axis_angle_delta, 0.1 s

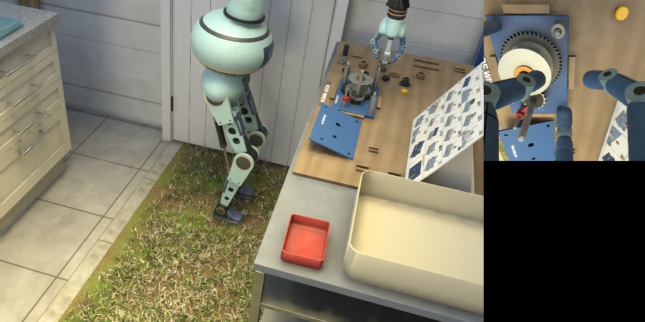R 531 -194 1003, 0 0 -100, 86 -50 0, 44, tips 0 -30 146, 26 15 146, -26 15 146. Base. Camera 460 -1946 1755, -18 79 -59, 96 27 8

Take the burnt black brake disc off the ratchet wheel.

position: -3.0 -4.4 1.5; rotation: -0.54 0.84 -0.02 0.4; thumb: 0.0 0.0 0.0; index: 0.0 0.0 0.0; middle: 0.0 0.0 0.0
base: 0.0 0.0 0.0
